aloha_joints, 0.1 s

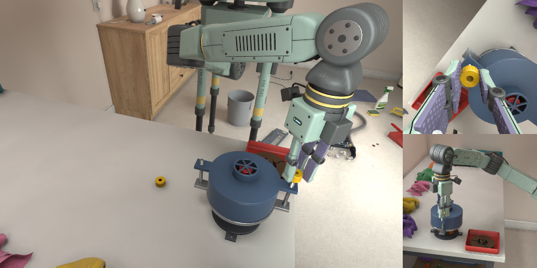R joints 13 112 -80 73 -71 106 -157, 735 256 172, -1 0 -100, 66 -75 0, 23. Torso joints 513. Base. Camera 1104 176 489, -77 -23 -59, -32 95 4
[0.222, 1.951, -1.392, 1.269, -1.245, 1.847, -2.733, 0.19, 0.513, 0.000, 0.000, 0.000]

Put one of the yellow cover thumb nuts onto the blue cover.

[0.225, 1.942, -1.390, 1.279, -1.253, 1.836, -2.754, 0.15, 0.513, 0.000, 0.000, 0.000]
